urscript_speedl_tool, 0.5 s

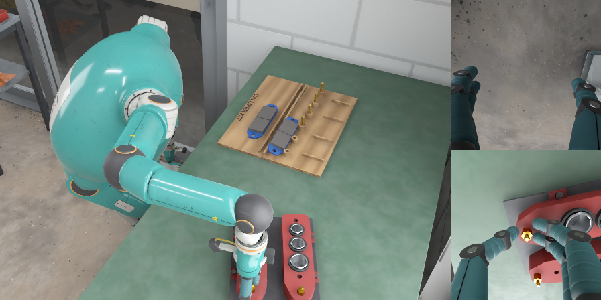R 46 892 545, 0 100 0, 21 0 98, 18, tips 0 -18 145, 12 17 146, -12 17 147. L -261 1595 1588, 0 100 0, 10 1 -100, 126, tips 0 75 145, 12 -74 147, -12 -74 147. Base. Camera 1812, 0 68 73, 100 0 0

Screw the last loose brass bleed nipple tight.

speedl(in_tool([0.000, 0.001, 0.000, 0.00, 0.00, 0.06]), a=5) # right
rq_move(247) # right
set_thumb([0.000, 0.013, 0.000]) # right
set_index([0.000, -0.013, 0.000]) # right
set_middle([0.000, 0.000, -0.001]) # right
speedl(in_tool([0.000, 0.000, 0.000, 0.00, 0.00, 0.00]), a=5) # left
rq_move(0) # left
set_thumb([0.000, 0.000, 0.000]) # left
set_index([0.000, 0.000, 0.000]) # left
set_middle([0.000, 0.000, 0.000]) # left
set_base([0.000, 0.000, 0.000])
